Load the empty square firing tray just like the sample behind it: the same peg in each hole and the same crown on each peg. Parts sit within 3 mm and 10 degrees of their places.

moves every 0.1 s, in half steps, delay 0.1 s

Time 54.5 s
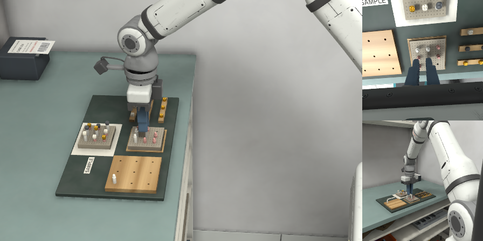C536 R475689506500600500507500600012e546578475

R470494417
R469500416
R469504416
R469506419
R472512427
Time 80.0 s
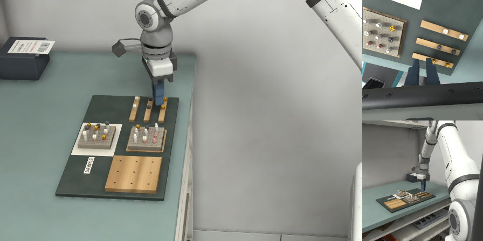C536 R484689535500600500469500595013e549582489

R505504513
hold
hold
R500518500500500500504
R500536500
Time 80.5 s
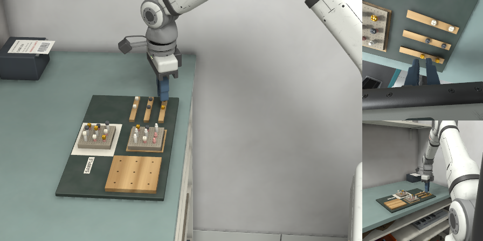C536 R486691540500600500469500595013e549584492

R500536500
R500524500
R501512499
hold
R500500500
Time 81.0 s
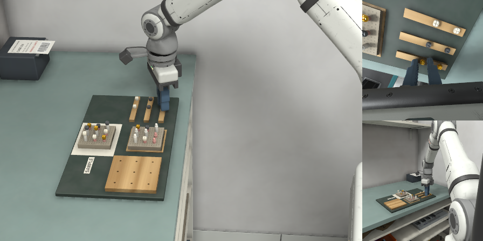C536 R486698540500600500469500595017e547587494

hold
hold
hold
R500500500500500500490
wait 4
R500498500500500500497
hold
hold
hold
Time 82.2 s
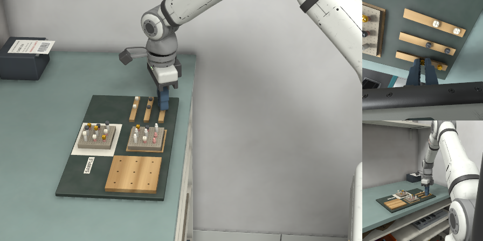C536 R486698540500600500469500595009e547587494

R500482500
R501466496
R499460475
R495466449
R490476425500502500500
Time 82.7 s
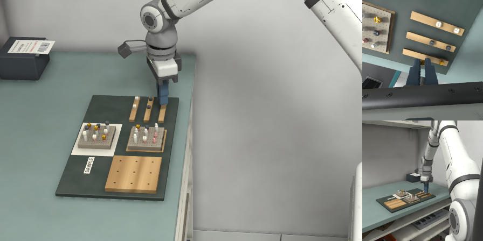C536 R485691537500600500469500595009e549584492

R489488410
R488498404499502499500
R491504404
R491508413500502500500
R492510427
